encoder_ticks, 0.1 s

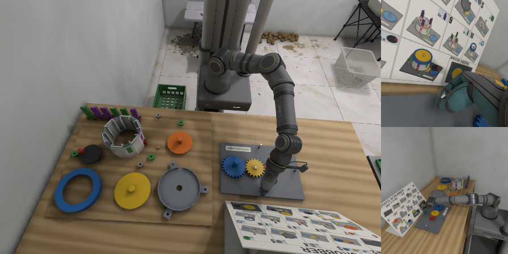R joints -57 61 -59 69 27 42 58, 632 189 873, 13 16 -98, 77 -64 0, 5, tips 14 28 105, 13 53 105, 6 38 52. Torso joints 480. Base. Camera 830 -87 1621, -53 -4 -85, -8 100 0
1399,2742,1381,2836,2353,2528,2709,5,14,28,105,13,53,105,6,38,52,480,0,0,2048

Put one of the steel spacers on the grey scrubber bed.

1398,2740,1381,2841,2353,2525,2707,6,14,26,105,13,54,105,6,38,52,480,0,0,2048
